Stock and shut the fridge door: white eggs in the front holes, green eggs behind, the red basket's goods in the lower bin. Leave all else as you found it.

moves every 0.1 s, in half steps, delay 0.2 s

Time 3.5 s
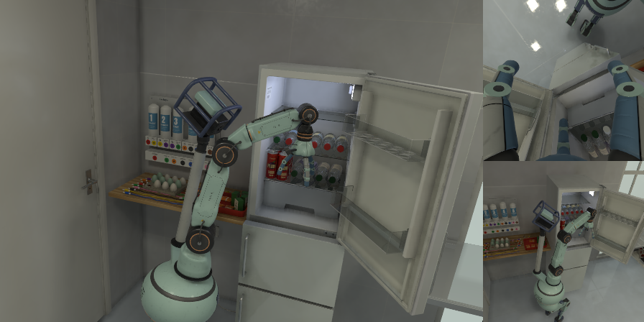C518 R567620588500600501481499598142t500418647i571541647m429541647e492600586

hold
R500496500
R500484500e500484500
R500468500e497466499
R500454500e500456500
R503444501e506458499
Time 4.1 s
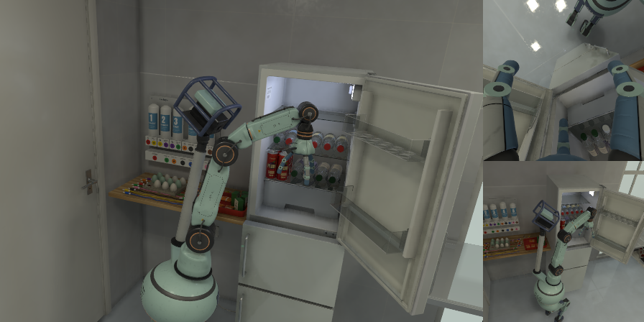C518 R567616588501600501481499598142t500418647i571541647m429541647e492597586

R501446502e504456500
R500450500e500452500
R500458500500500500500e493450499
R502456499e493450499
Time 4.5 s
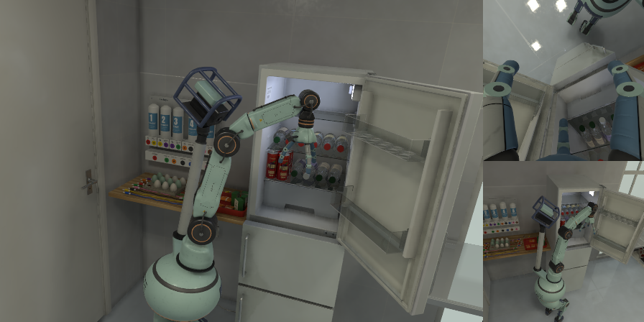C518 R567605588501600501481499598142t500418647i571541647m429541647e493589586

R500458500e493448499
R500458500e493448499
R503468501e488450500
R503484501e488458500
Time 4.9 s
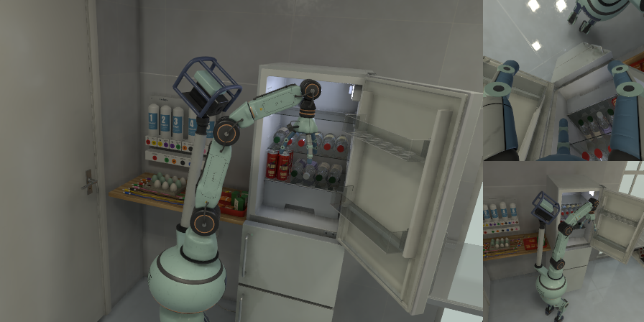C518 R567596588501600501481499598142t500418647i571541647m429541647e492578585

hold
R499504498
hold
hold
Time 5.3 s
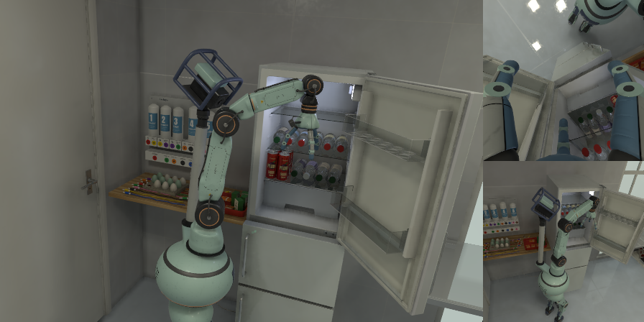C518 R568593588500600501481499598142t500418647i571541647m429541647e490570585

hold
E503500
E517501
E540503
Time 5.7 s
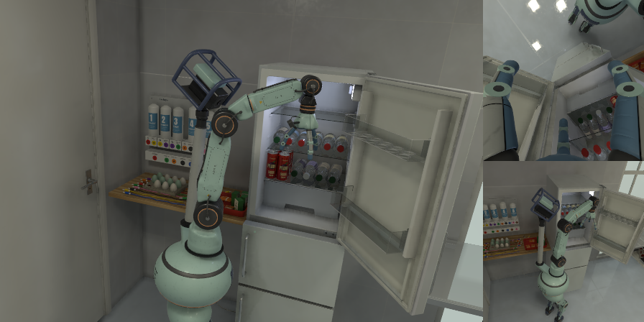C518 R567593588501600501481499598142t500418647i571541647m429541647e490570585

E567504
E595506
E620508
E642509
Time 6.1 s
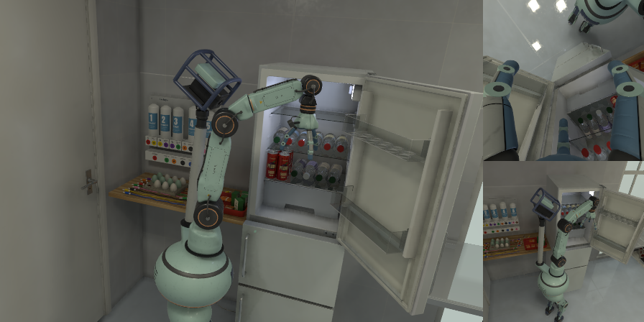C518 R567593588501600501481499598142t500418647i571541647m429541647e490570585

E657510
E667511
E672511
E671511
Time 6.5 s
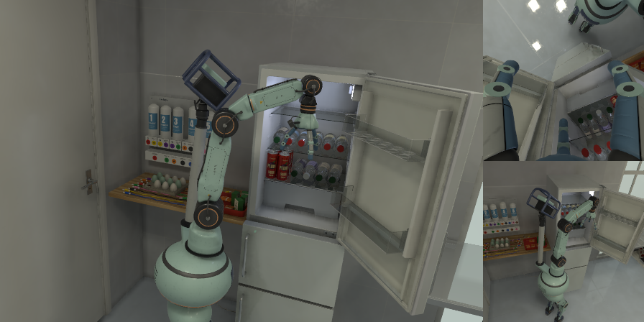C518 R567593588501600501481499598142t500418647i571541647m429541647e490570585

E664510
E651510
E632509
E608507
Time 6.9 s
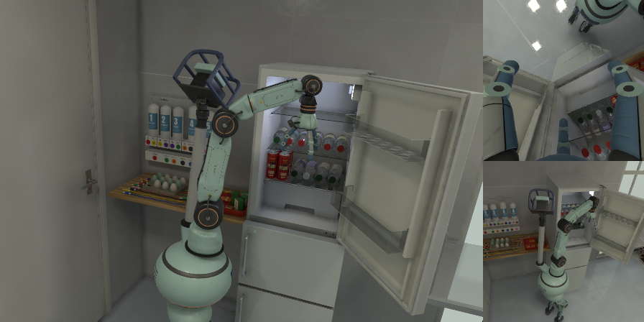C518 R567593588501600501481499598142t500418647i571541647m429541647e490570585

E580505
E550503
hold
hold
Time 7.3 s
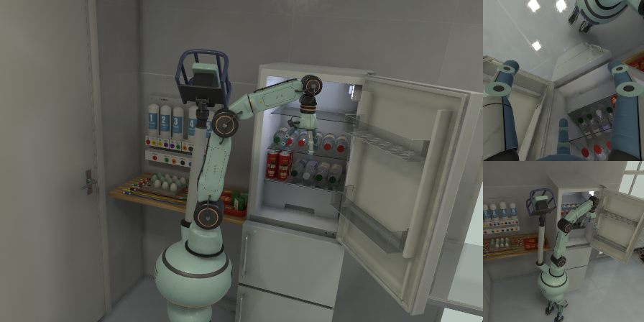C518 R567593588501600501481499598142t500418647i571541647m429541647e490570585

hold
hold
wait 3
E492499
E473496
